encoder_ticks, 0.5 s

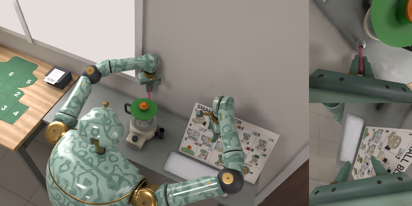R joints 145 48 -114 91 -106 124 -134, 502 -301 280, 0 0 -100, 77 64 0, 60. L joints 121 18 -101 64 146 -114 133, 605 122 196, 1 -1 -100, -76 65 -1, 12. Torso joints 252. Base. Camera -215 -415 1318, 53 32 -78, 57 -82 5
3692,2599,756,3079,846,3458,520,60,3421,2250,904,2777,3712,751,3558,12,252,0,0,2048

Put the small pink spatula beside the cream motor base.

3692,2599,756,3079,847,3458,520,60,3486,2165,901,2727,3806,692,3622,0,252,0,0,2048
